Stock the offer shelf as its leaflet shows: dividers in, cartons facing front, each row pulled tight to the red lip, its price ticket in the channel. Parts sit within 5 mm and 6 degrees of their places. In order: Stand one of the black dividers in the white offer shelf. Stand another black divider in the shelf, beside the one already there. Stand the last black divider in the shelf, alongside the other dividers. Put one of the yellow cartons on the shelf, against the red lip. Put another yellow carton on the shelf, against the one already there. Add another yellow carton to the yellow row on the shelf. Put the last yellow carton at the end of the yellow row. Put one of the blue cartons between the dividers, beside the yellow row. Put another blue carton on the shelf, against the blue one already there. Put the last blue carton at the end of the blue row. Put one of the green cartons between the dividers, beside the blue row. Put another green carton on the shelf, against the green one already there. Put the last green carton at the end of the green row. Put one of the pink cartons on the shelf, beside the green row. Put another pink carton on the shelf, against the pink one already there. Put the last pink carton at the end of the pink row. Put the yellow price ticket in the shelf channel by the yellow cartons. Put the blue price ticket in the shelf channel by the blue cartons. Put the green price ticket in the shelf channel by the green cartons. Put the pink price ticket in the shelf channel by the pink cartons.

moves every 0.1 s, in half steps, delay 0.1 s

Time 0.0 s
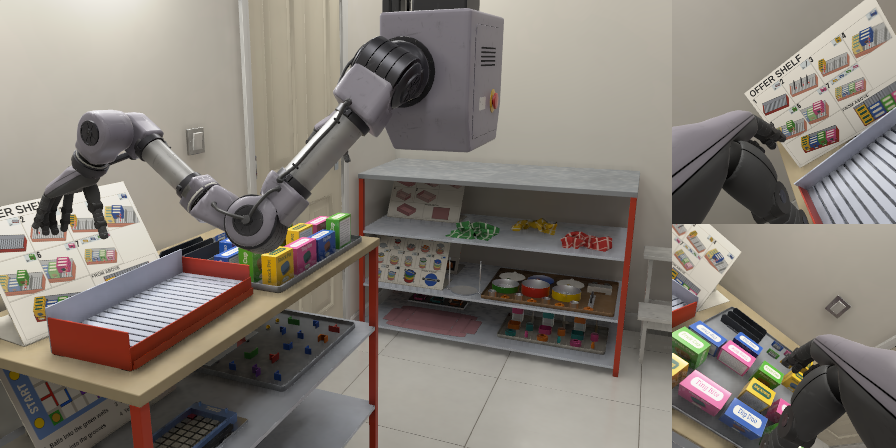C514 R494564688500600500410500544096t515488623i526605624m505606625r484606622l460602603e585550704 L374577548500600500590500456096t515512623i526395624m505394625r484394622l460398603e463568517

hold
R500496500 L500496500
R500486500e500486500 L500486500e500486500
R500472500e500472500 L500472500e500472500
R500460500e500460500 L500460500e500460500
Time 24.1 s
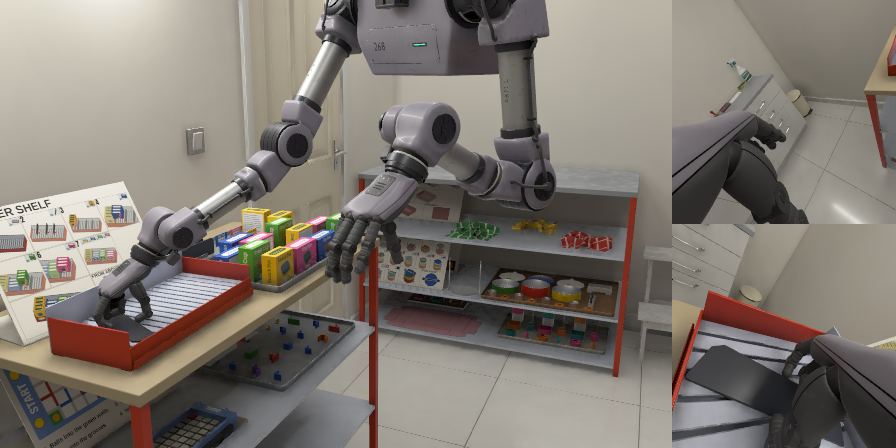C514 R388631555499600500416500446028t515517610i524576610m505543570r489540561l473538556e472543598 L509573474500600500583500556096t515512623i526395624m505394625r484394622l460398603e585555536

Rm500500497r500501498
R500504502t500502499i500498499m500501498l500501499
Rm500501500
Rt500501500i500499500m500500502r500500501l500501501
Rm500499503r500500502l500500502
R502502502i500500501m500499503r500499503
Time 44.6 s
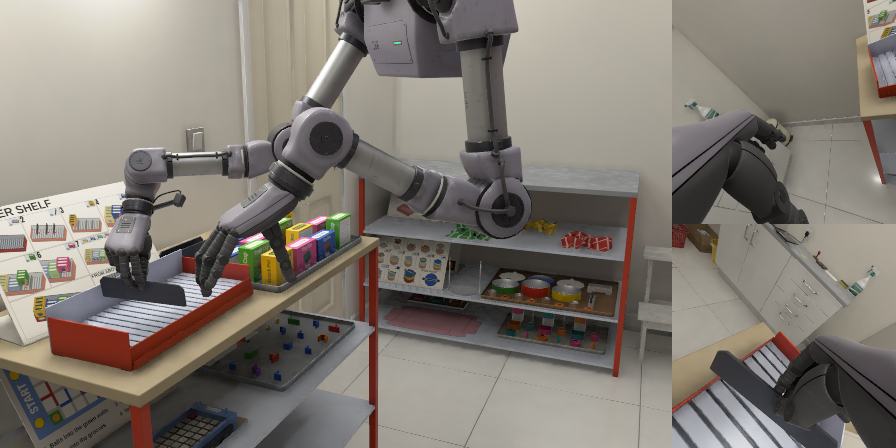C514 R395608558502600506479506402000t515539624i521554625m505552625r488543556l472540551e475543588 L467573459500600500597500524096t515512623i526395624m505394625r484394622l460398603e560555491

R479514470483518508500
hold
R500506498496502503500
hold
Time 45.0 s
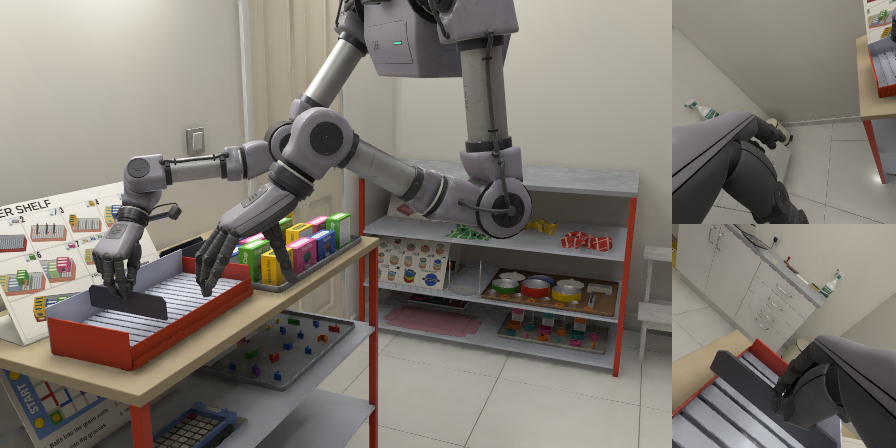C514 R391610552499600496469495405000t515539624i521554625m505552625r488543556l472540551e473542587 L467573459500600500597500524096t515512623i526395624m505394625r484394622l460398603e560555491

hold
R487500507499500506500
R478502513500500508500
R482506512
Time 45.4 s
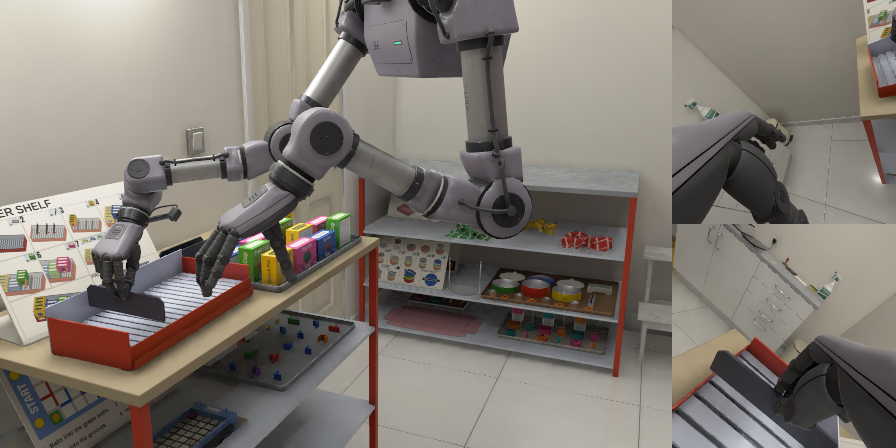C514 R390611553496600494469493405000t515539624i521554625m505552625r488543556l472540551e473542588 L467573459500600500597500524096t515512623i526395624m505394625r484394622l460398603e560555491

R493512504500500502500
R500514500
R500510500
R500506500
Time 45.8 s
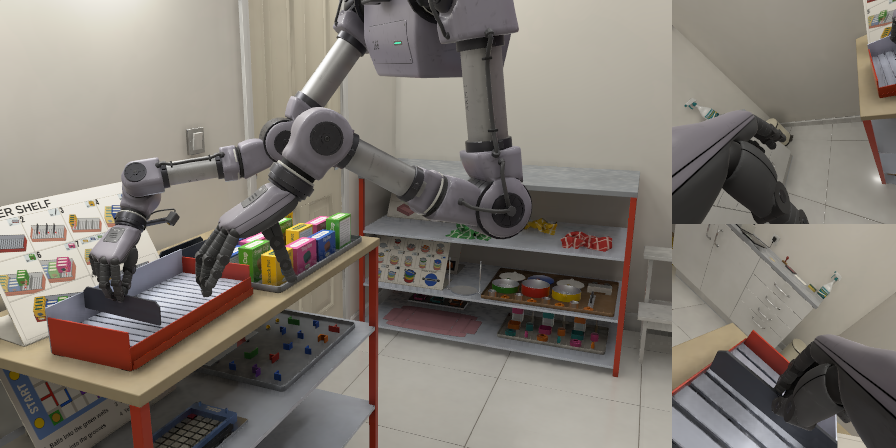C514 R388613554495600495469493405000t515539624i521554625m505552625r488543556l472540551e470540589 L467573459500600500597500524096t515512623i526395624m505394625r484394622l460398603e560555491

hold
hold
hold
R502502500
R504506499
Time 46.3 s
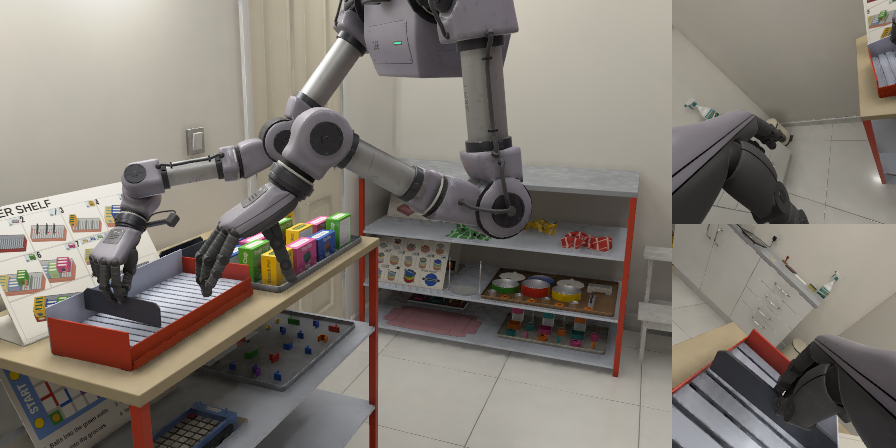C514 R388614554494600495469493405000t515539624i521554625m505552625r488543556l472540551e470540588 L467573459500600500597500524096t515512623i526395624m505394625r484394622l460398603e560555491

R504510499
R502512500
R500512500
R498510500
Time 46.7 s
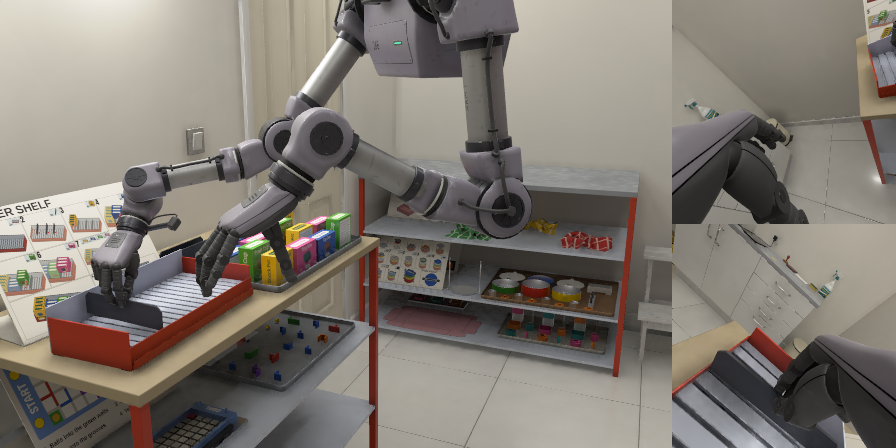C514 R389616553495600495469493405000t515539624i521554625m505552625r488543556l472540551e470540588 L467573459500600500597500524096t515512623i526395624m505394625r484394622l460398603e560555491

R500512500
R498510500500500498500
R498510500499500496500
R498510500499500496500
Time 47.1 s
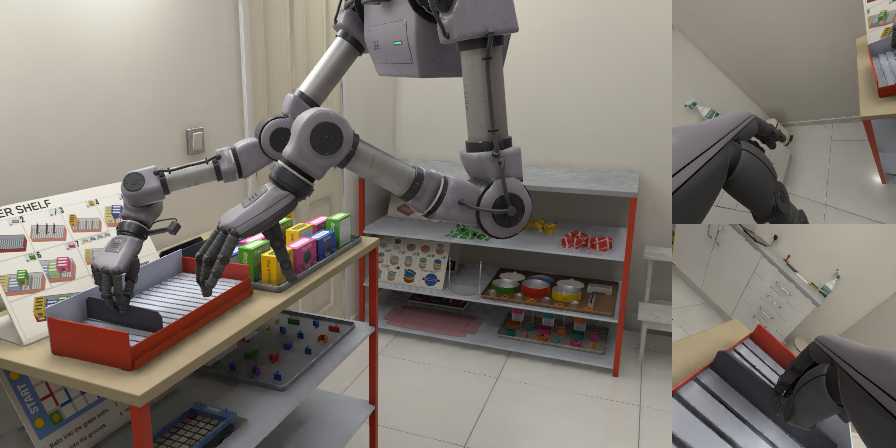C514 R388619554496600494469493405000t515539624i521554625m505552625r488543556l472540551e467538588 L467573459500600500597500524096t515512623i526395624m505394625r484394622l460398603e560555491

R498510500497500495500
R498508500497500495500
R498504500
hold
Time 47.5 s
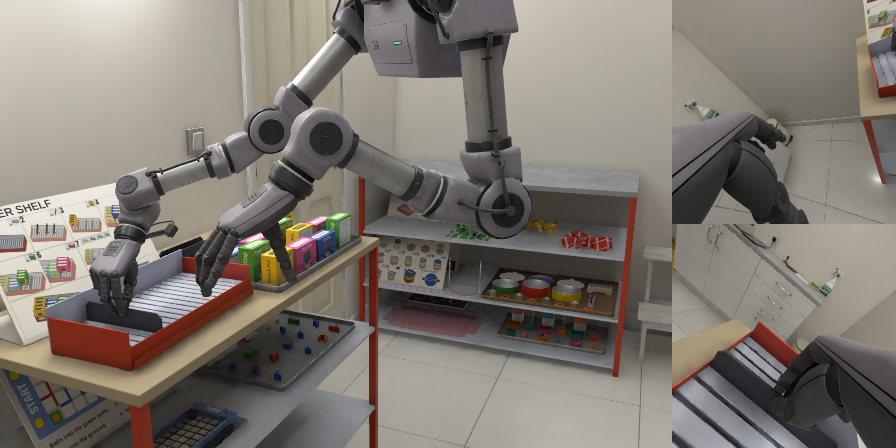C514 R388620554499600493469493405000t515539624i521554625m505552625r488543556l472540551e463534588 L467573459500600500597500524096t515512623i526395624m505394625r484394622l460398603e560555491

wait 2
Rt501508498i500495498m500496498
Rt500501500i500499500m500499500
Rt500499500i500501500m500501500
hold
Rt500499500i500501500m500501500
Ri500501500m500501500
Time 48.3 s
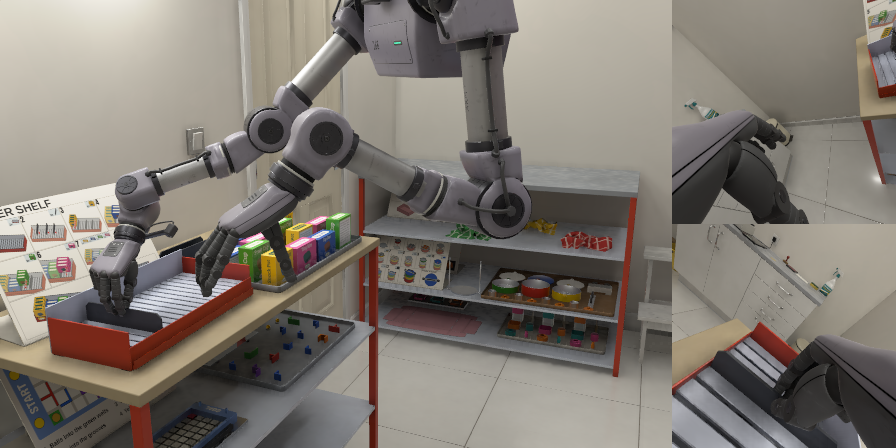C514 R388620554499600493469493405002t515537624i521555626m505554625r488543556l472540551e463534588 L467573459500600500597500524096t515512623i526395624m505394625r484394622l460398603e560555491

Rt500496500i500505500m500505500
Rt500493500i501507500m500508500r500498504l500498504
Rt500494500r500497506l500499504
Rt500497500r500497507l500499504
Rr500499506l500499505
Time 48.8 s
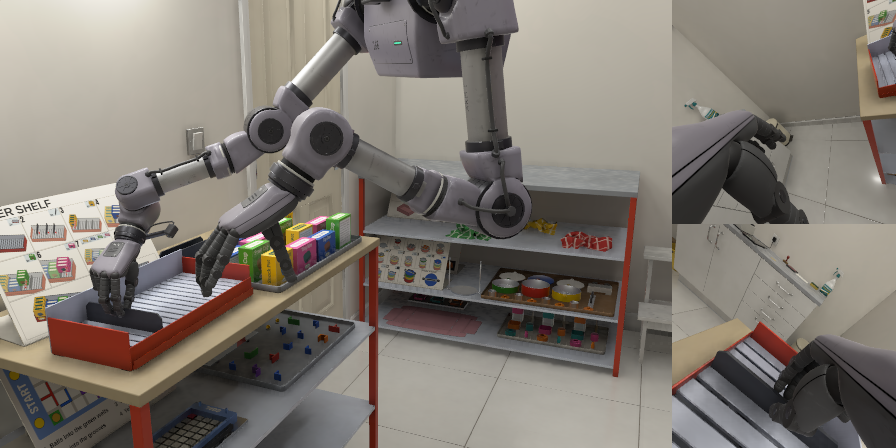C514 R388620554499600493469493405016t515531624i522562626m505562625r489541560l473539554e463534588 L467573459500600500597500524096t515512623i526395624m505394625r484394622l460398603e560555491

Rr500500504
R500498500l500499503
R500492500r500500501
R502484500l500500501
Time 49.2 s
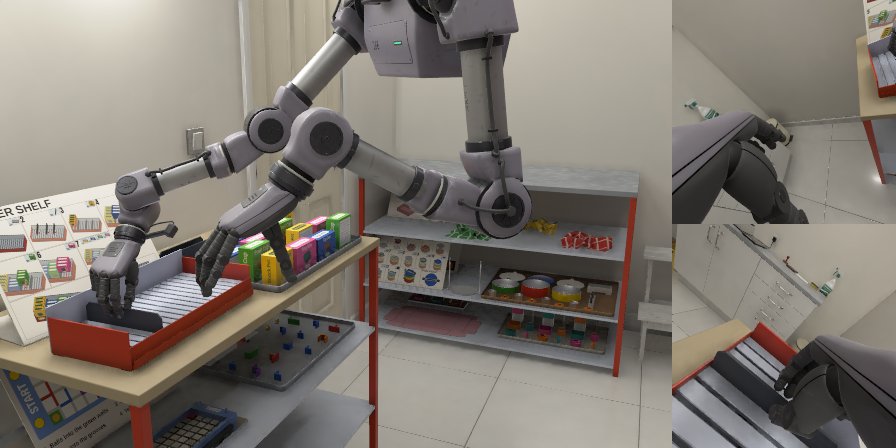C514 R388620554499600493469493405016t515531624i522563626m505562625r489540565l473538559e463534588 L467573459500600500597500524096t515512623i526395624m505394625r484394622l460398603e560555491

R502476500
R501468504500502500500i500499500
R500458512500506500500t500505499i500496499m500497499
R505460534500514500500t500501500i500498500m500499500
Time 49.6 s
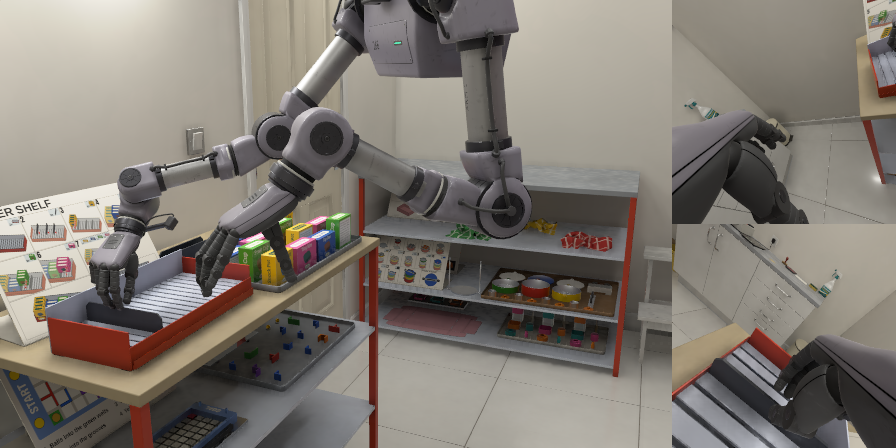C514 R388614554499600493468493406016t515531624i522562626m505562625r489540566l473538560e469540590 L467573459500600500597500524096t515512623i526395624m505394625r484394622l460398603e560555491

R514476569502528500500t500502500i500498500m500499500
R520490598502540498500t501506499i500497499m500497499r500500499l500500498
R520496608502544498500t500500501i500501500m500501500r500500501l500499500
R519498610500548500500m500501500
